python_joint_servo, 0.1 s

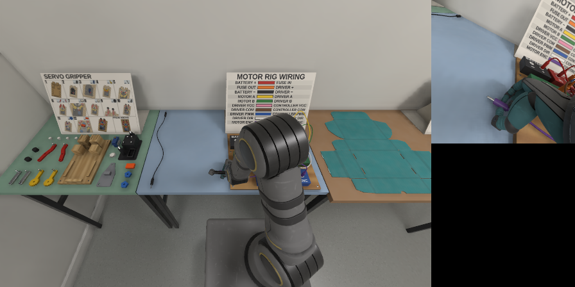R joints -31 26 -10 142 12 -22 32, 396 126 0, 0 30 -95, 96 -26 -8, 5, tips 15 26 90, 15 52 92, 5 36 62. Torso joints 556. Base. Head 0 52. Camera 15 159 701, 62 0 -79, 0 -100 0
arm.servo_j([-0.540, 0.446, -0.179, 2.474, 0.204, -0.388, 0.563])
arm.gripper.move(0.005)
arm.move_thumb(0.015, 0.026, 0.090)
arm.move_index(0.015, 0.052, 0.092)
arm.move_middle(0.005, 0.036, 0.062)
torso.move(0.556)
base.move(0.000, 0.000, 0.000)
head.move(-0.001, 0.907)

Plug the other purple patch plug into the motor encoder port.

arm.servo_j([-0.546, 0.444, -0.182, 2.479, 0.210, -0.395, 0.559])
arm.gripper.move(0.002)
arm.move_thumb(0.014, 0.027, 0.090)
arm.move_index(0.016, 0.047, 0.092)
arm.move_middle(0.005, 0.037, 0.062)
